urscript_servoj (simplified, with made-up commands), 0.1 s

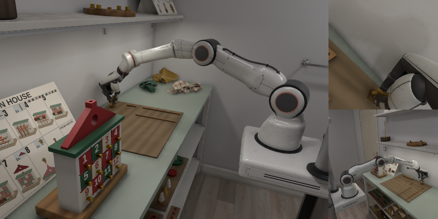R joints 15 65 44 -11 36 -31, 911 -234 914, 1 -26 -96, 100 4 0, 0, tips 21 49 177, 23 74 178, 9 62 105, -14 57 93, -31 55 84. Torso joints 568. Base. Camera 232 948 1427, 27 -88 -38, -94 -32 7
servoj([0.2643, 1.1412, 0.7628, -0.1938, 0.6294, -0.5378])
rq_move(255)
set_thumb([0.021, 0.049, 0.177])
set_index([0.023, 0.074, 0.178])
set_middle([0.009, 0.062, 0.105])
set_ring([-0.014, 0.057, 0.093])
set_little([-0.031, 0.055, 0.084])
set_torso([0.568])
set_base([0.000, 0.000, 0.0000])

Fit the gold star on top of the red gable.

servoj([0.2647, 1.1376, 0.7675, -0.1938, 0.6299, -0.5382])
set_thumb([0.022, 0.064, 0.172])
set_index([0.025, 0.060, 0.174])
set_middle([0.009, 0.061, 0.100])
set_ring([-0.014, 0.057, 0.089])
set_little([-0.030, 0.056, 0.081])
